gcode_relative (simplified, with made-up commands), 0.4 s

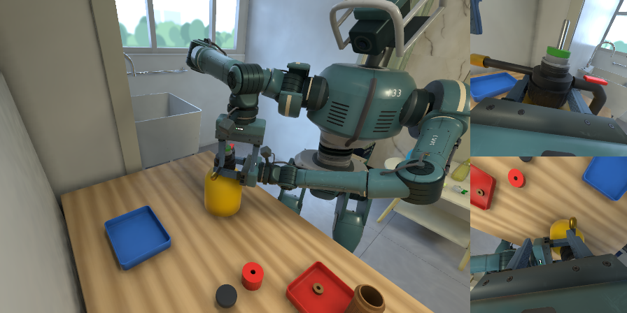R 388 -293 238, 0 -1 -100, 17 -99 1, 68. L 300 -370 166, 9 -100 0, -100 -9 0, 67. Base. Camera 851 -161 534, -83 -25 -50, -33 94 7

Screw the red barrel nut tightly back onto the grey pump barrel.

T1 G91 G1 X65.9 Y49.1 Z-52.8 A0.4 B0.0 C2.8 S68.3
T2 G91 G1 X0.0 Y0.0 Z0.0 A0.0 B0.0 C0.0 S57.7
